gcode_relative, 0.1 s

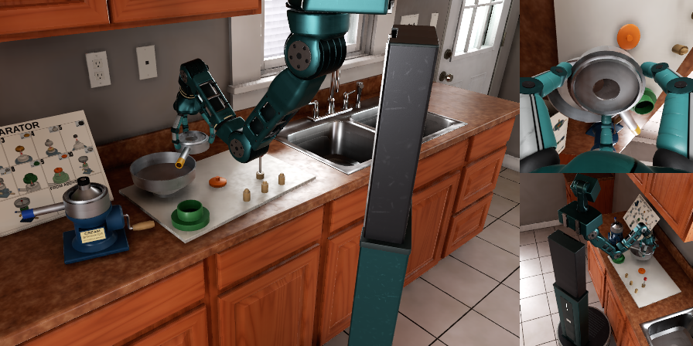R 518 -236 186, 0 -1 -100, -68 74 -1, 105, tips 0 -61 153, 53 30 153, -53 30 153. Base. Camera -73 959 752, 26 -85 -46, -96 -29 1

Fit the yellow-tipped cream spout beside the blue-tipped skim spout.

G91 G1 X12.2 Y24.5 Z7.1 A0.1 B-0.1 C3.3 S90.2
